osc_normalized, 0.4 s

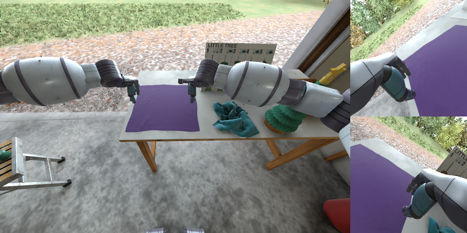R 757 -98 77, 0 1 -100, 100 -1 0, 50, tips 21 23 153, 30 93 155, 5 93 154. L 761 237 72, 0 1 -100, -100 2 0, 50, tips 21 -23 153, 29 -93 155, 6 -93 155. Base. Head 0 52. Camera 218 0 563, 62 0 -78, 0 -100 0

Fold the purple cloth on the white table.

[-0.014, -0.001, -0.225, 0.000, -0.014, 0.000, 0.16, 0.000, 0.000, 0.000, 0.000, 0.000, 0.000, 0.000, 0.000, 0.000, -0.018, -0.007, -0.233, 0.000, -0.014, 0.000, 0.16, 0.000, 0.000, 0.000, 0.000, 0.000, 0.000, 0.000, 0.000, 0.000, 0.000, 0.000, 0.000, 0.000, 0.000]
